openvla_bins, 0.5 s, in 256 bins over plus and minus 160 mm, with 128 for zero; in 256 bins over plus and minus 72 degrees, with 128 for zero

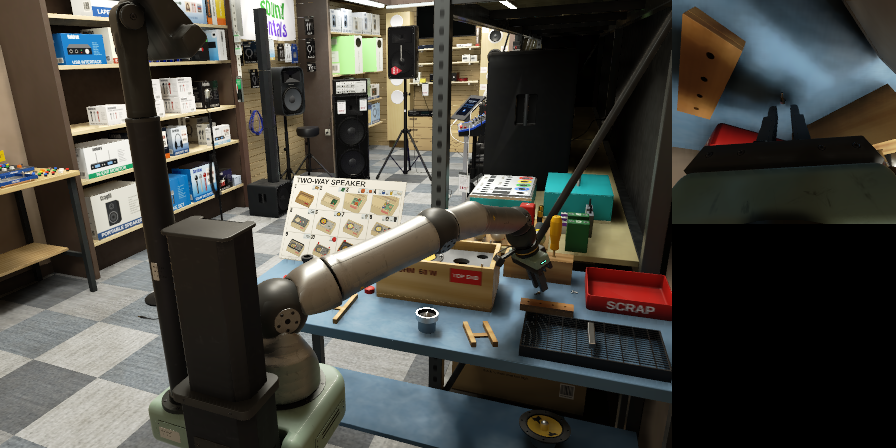R 574 171 1432, 44 80 40, -32 -27 91, 18. Base. Camera 655, -4 -95 -31

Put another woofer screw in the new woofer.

129 138 131 128 128 128 42 128 128 128
